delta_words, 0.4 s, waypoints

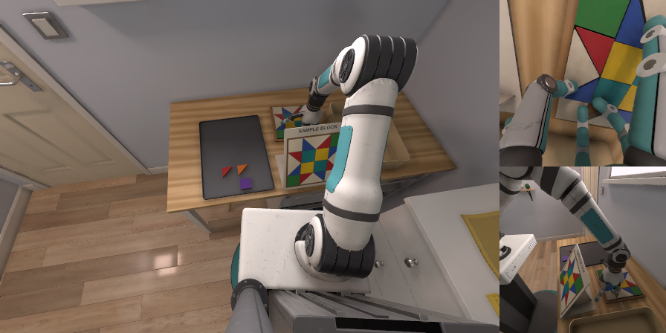R 269 783 610, 0 100 0, 56 0 83, 32, tips 0 -25 147, 106 -34 135, 14 20 147, -14 19 147, -107 -35 134. Base. Camera 818, 0 89 46, 100 0 0

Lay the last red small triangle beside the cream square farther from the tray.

R left 13 up 15 near 5 ccw 4 open 1t500499500i505498496m501501500r500500500l496499497 B500500500
